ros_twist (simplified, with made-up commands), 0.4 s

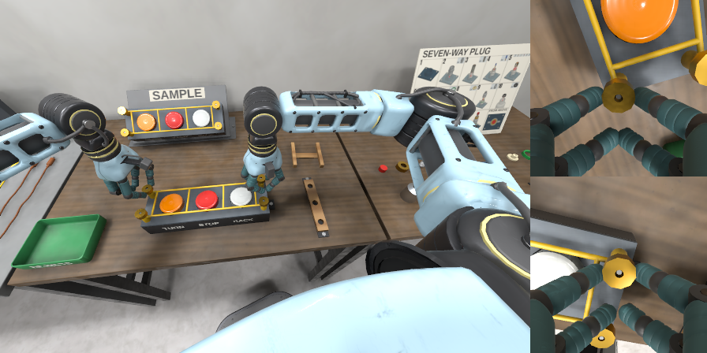R 395 -148 95, 0 0 -100, -6 -100 0, 21, tips 18 -18 131, 19 19 131, -19 8 128, -19 -10 128. L 517 152 95, 0 -1 -100, -81 59 0, 19, tips 19 18 130, 19 -18 131, -19 -6 127, -19 6 127. Base. Camera 121 -30 529, 54 -24 -80, -41 -91 0

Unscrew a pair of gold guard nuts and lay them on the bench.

right_twist: {linear: {x: 0.003, y: -0.019, z: 0.001}, angular: {x: 0.00, y: 0.00, z: 1.09}}
right_gripper: {position: 0.005}
right_thumb: {thumb_x: 0.000, thumb_y: 0.006, thumb_z: -0.003}
right_index: {index_x: 0.000, index_y: -0.008, index_z: -0.001}
right_middle: {middle_x: 0.000, middle_y: -0.004, middle_z: 0.001}
right_ring: {ring_x: 0.000, ring_y: 0.003, ring_z: -0.001}
left_twist: {linear: {x: -0.019, y: 0.008, z: 0.000}, angular: {x: 0.00, y: 0.00, z: 1.07}}
left_gripper: {position: 0.004}
left_thumb: {thumb_x: 0.000, thumb_y: -0.002, thumb_z: 0.001}
left_index: {index_x: 0.000, index_y: 0.006, index_z: -0.001}
left_middle: {middle_x: 0.000, middle_y: 0.003, middle_z: 0.000}
left_ring: {ring_x: 0.000, ring_y: -0.003, ring_z: 0.000}
cmd_vel: {linear: {x: 0.000, y: 0.000}, angular: {z: 0.000}}
